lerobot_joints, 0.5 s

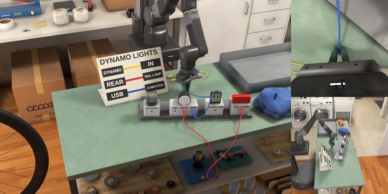R joints -8 51 95 0 35 -14, 529 -3 14, -1 0 -100, 36 -93 0, 13. Torso joints 491. Base. Camera 1861 -657 1041, -77 25 -59, 32 95 -1
{"j1.pos": -7.6, "j2.pos": 50.6, "j3.pos": 94.7, "j4.pos": -0.1, "j5.pos": 35.0, "j6.pos": -13.7, "grip.pos": 12, "t1.pos": 490.8, "forward.pos": 0.0, "left.pos": 0.0, "turn_left.pos": 0.0}

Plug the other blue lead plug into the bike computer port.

{"j1.pos": -7.6, "j2.pos": 48.3, "j3.pos": 94.5, "j4.pos": -0.1, "j5.pos": 37.5, "j6.pos": -12.7, "grip.pos": 3, "t1.pos": 491.1, "forward.pos": -0.2, "left.pos": 0.0, "turn_left.pos": 0.0}
